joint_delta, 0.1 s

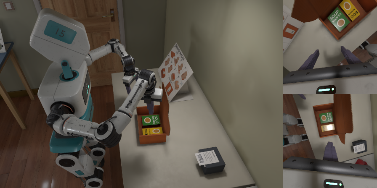R joints 108 34 -82 89 104 -100 -17, 494 -142 313, 10 10 -99, 96 -27 7, 0. L joints 88 47 -78 121 86 -98 41, 410 177 174, 14 1 -99, -53 -85 -9, 95. Torso joints 378. Base. Camera 424 -929 1156, 2 74 -67, 100 -4 -2

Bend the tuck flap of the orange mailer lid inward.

R518408511373489482420501 L505576522526528492361500 B500500500
